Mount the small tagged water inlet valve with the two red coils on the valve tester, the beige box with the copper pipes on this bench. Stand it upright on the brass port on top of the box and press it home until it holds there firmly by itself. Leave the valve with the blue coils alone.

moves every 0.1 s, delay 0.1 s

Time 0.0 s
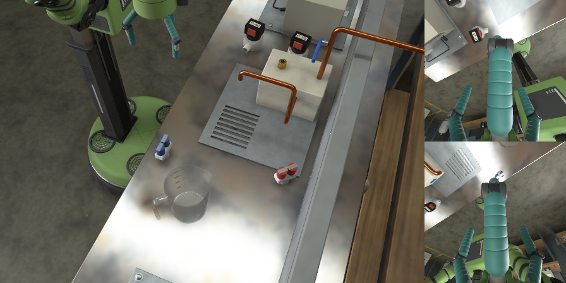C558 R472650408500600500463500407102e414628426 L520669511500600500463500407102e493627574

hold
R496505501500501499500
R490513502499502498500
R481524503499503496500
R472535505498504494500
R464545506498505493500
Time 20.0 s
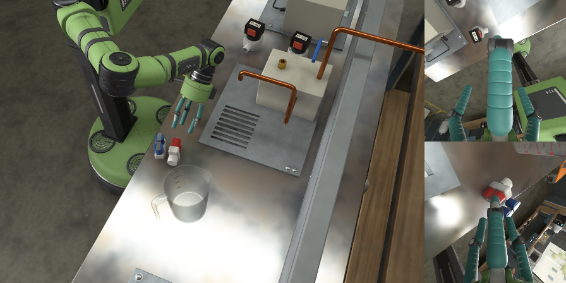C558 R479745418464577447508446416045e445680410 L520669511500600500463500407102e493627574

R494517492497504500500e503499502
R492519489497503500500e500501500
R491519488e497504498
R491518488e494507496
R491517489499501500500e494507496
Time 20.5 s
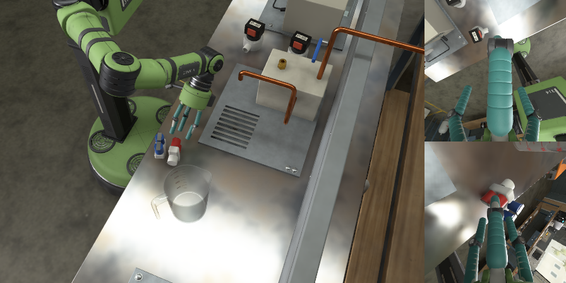C558 R476751415462575446505443418045e444681410 L520669511500600500463500407102e493627574

R493515490e495505497
R494511492
R496508494
R498505496
hold
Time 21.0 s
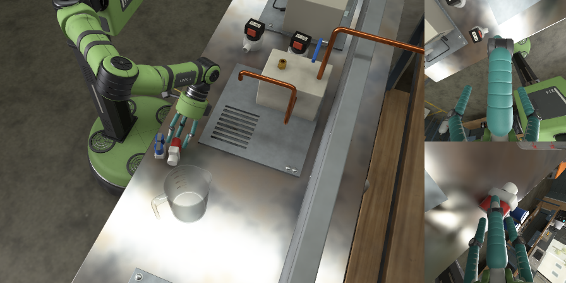C558 R474756411462575445504442418045e443682409 L520669511500600500463500407102e493628573

hold
R499501499
R499500500500500500460
R500500500500500500460
R500500500500500500460
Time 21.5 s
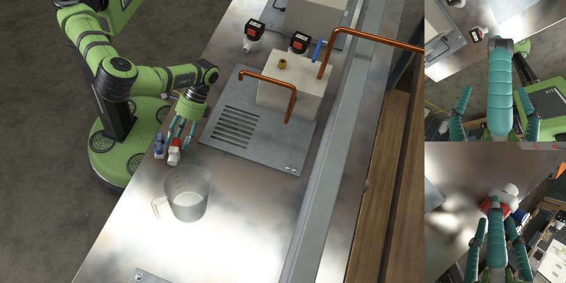C558 R474757411462575445504443418038e443682408 L520669511500600500463500407102e493628573

R500500500500500500468
hold
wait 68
R500499500
R501493500
R502486501501500499500
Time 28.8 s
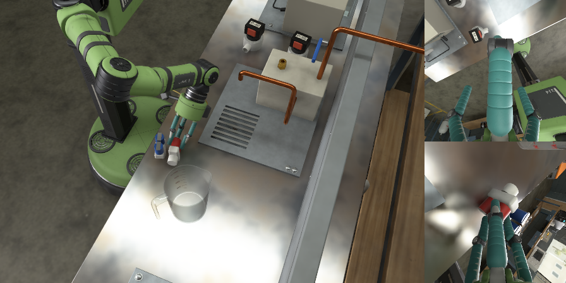C558 R473756411462575446504443418031e442682408 L520669511500600500463500407102e493628573

R504476503502502497500
R507469506505504495500
R511464510508507491500
R514461513511509488500
R517461517513511485500
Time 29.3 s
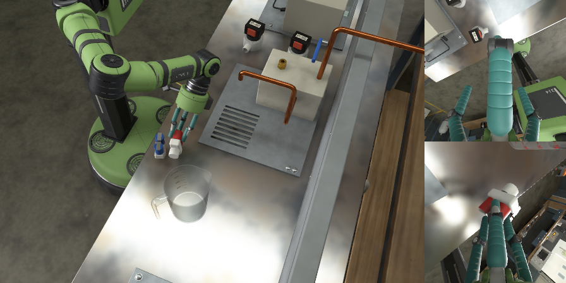C558 R477744414466583456493451413031e439677407 L520669511500600500463500407102e493628573

R519462520515512484500
R520464523515513484500
R522465525515513484500e490486498
R522467527515513484500e492487499
R523468529515513483500e492488499
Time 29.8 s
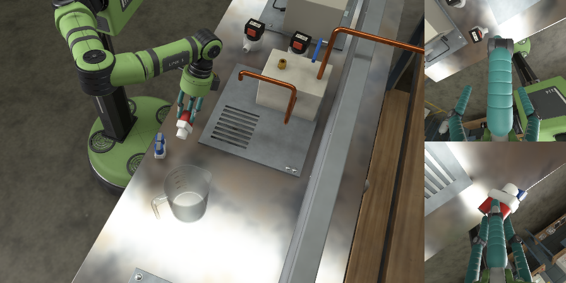C558 R485730424480596479469474409031e434672405 L520669511500600500463500407102e493627574

R523471531516513483500e492491499
R524472532516512483500
R525473533516512483500
R526474533515512483500
R527475533515513483500
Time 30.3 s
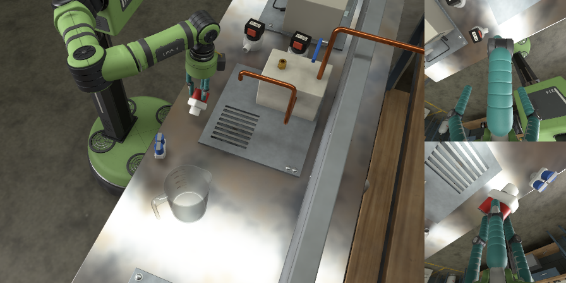C558 R493721435498600500453499412031e431669405 L520669511500600500463500407102e493628574

R529477533515513483500
R531479532516513484500
R534480531516512483500
R536481528516512483500
R538482525515512483500
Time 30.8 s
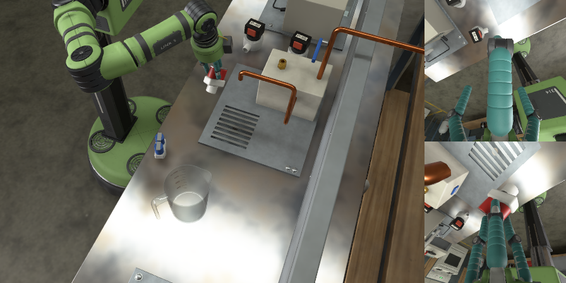C558 R506712449524595521441531425031e431670405 L520669511500600500463500407102e493628574

R541483522515513483500e504501501
R543483519515513483500
R544485516516513483500
R545486513516512483500
R547488510516512483500
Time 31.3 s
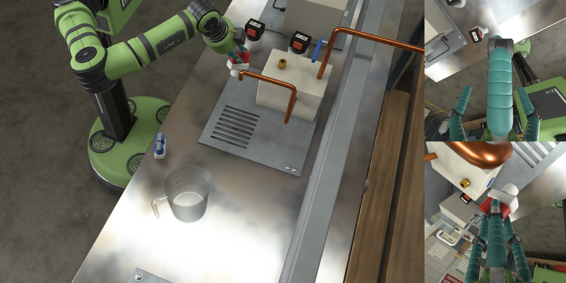C558 R521706456545583533439556443031e434671405 L520669511500600500463500407102e493627574

R547489507515512483500
R544491505514512484500
R540492504513511485500
R533495504510509488500
R526497503508507490500
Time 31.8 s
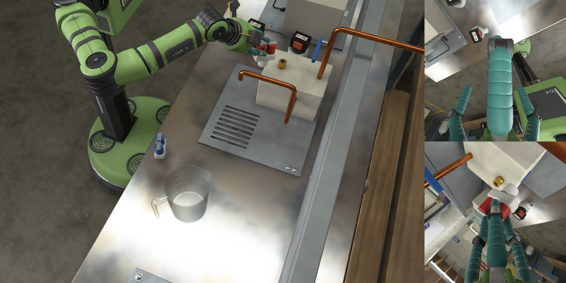C558 R539703459567564539446577466031e438676406 L520669511500600500463500407102e493627574

R519499503506505493500
R512500503504504495500
R507500502
R503501501501501498500
hold
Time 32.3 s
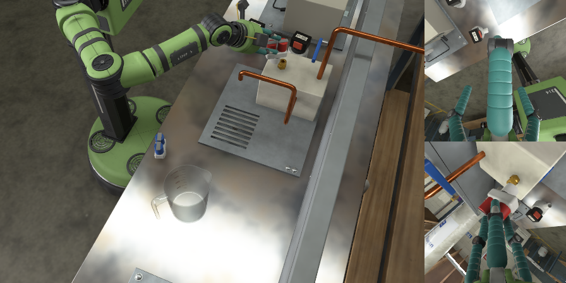C558 R543703460572558539449581472031e440678407 L520669511500600500463500407102e493627574

hold
hold
hold
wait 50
R506501504501500501500
R512502509e513497507
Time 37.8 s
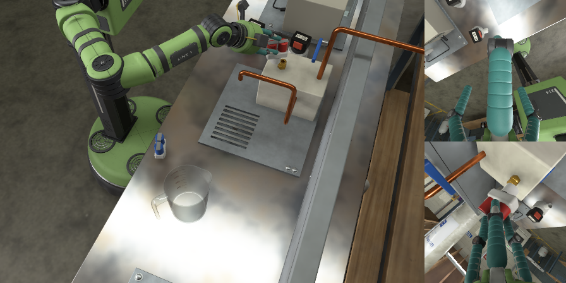C558 R544703460571558539449582472031e440678407 L520669511500600500463500407102e493627574

R518504513502501502500e520497511
R520506514e521498512
R518508512501501502500e518499511
R513509509e513502508
R507509506
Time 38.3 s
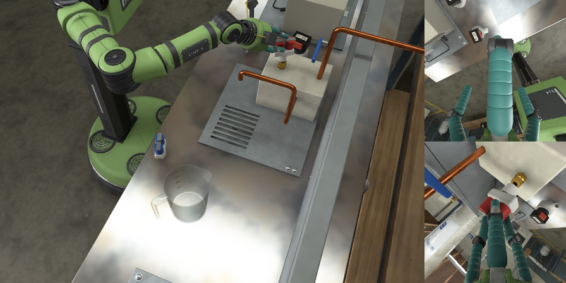C558 R550706465570559540447581474031e447678411 L520669511500600500463500407102e493627574

R503509503
R501509501
R500509500
R500509500
R500510500
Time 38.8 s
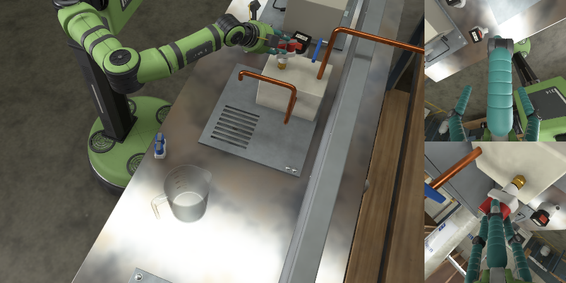C558 R551709465570559540447581474031e448679412 L520669511500600500463500407102e493627574

R500511500
R499514500
R500517500
R500519500
R501520500
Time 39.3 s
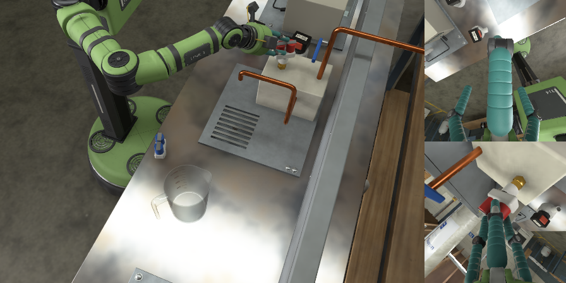C558 R550710465573556540450583475031e447681411 L519669511500600500463500407102e493627574

hold
hold
hold
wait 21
R501511500
R501505500
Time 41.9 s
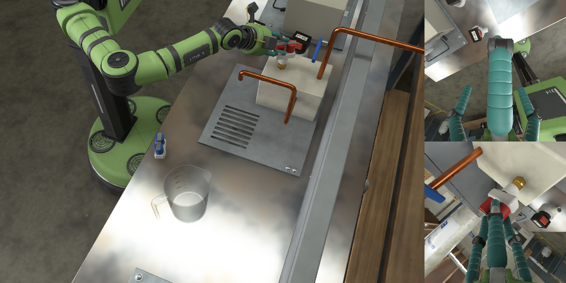C558 R551710465573556540450583475031e447681411 L519668511500600500463500407102e493627574

R501501500
R500498500
hold
hold
hold
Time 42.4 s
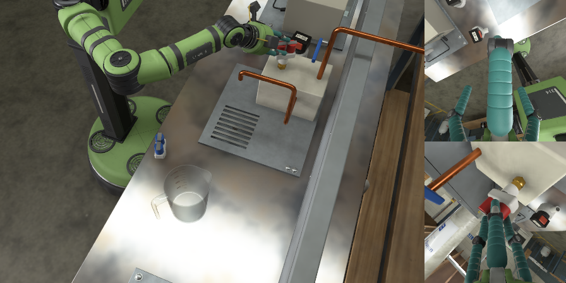C558 R551710465571559539447581474031e448680412 L520669511500600500463500407102e493627574

R499498500
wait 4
R499499500501500500540
R499500500501500500540
R499501500501500500540
R498503500500500501540
R496499498500500501531
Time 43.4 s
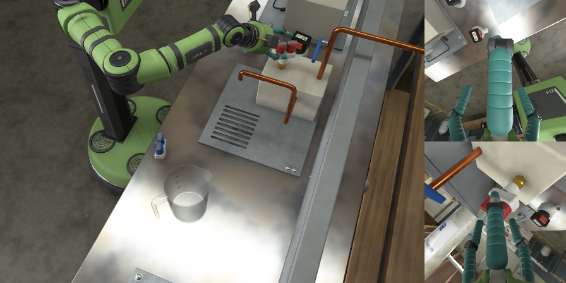C558 R551709465571559540447581475087e448680412 L520669511500600500463500407102e493627574

R491495496
R484488492500500500500
R478482489
R474479486e474489487
R474479486
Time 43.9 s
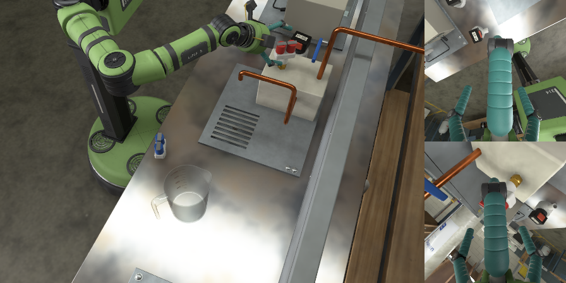C558 R546705463571559539447581475102e442678409 L520669511500600500463500407102e493627574

R478482488
R483486491
hold
hold
R498499499
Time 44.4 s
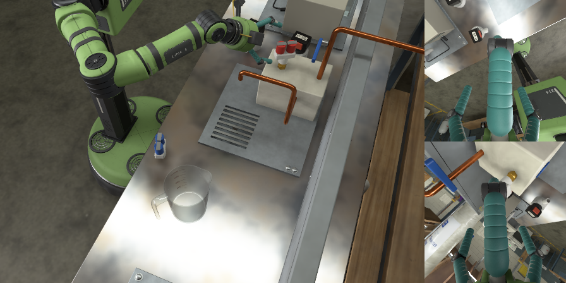C558 R539699458571559539447581475102e436676406 L520669511500600500463500407102e493627574

hold
hold
hold
hold
hold
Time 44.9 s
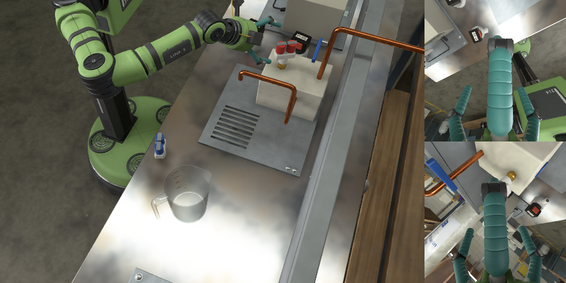C558 R538699458571559539447581475102e436676406 L520669511500600500463500407102e493627574

hold
hold
hold
hold
hold
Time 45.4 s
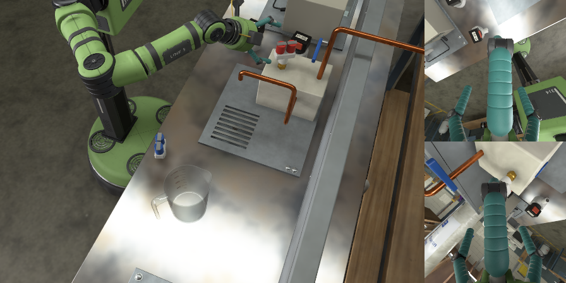C558 R538699458571559539447581475102e436676406 L520669511500600500463500407102e493627574

done
